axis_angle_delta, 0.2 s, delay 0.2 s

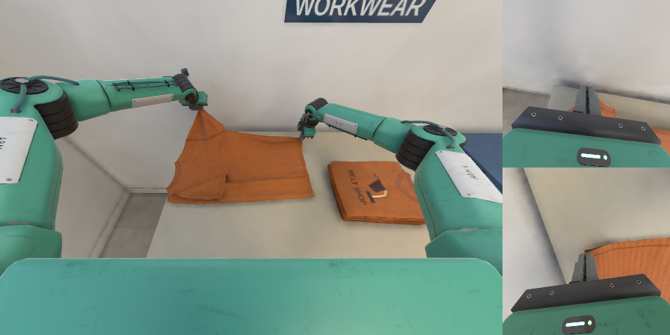R 786 -266 66, 25 0 -97, -97 0 -25, 3. L 867 249 197, 64 0 -76, 0 -100 1, 3. Base. Head 0 53. Camera 132 0 670, 60 0 -80, 0 -100 0

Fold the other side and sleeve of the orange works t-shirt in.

right position: -0.4 0.0 0.5; rotation: -0.76 -0.64 0.05 0.3; gripper: 0.5
left position: -2.0 0.1 1.1; rotation: 0.00 1.00 -0.01 2.2; gripper: 0.4
base: 0.0 0.0 0.0
head: 0.0 -0.1
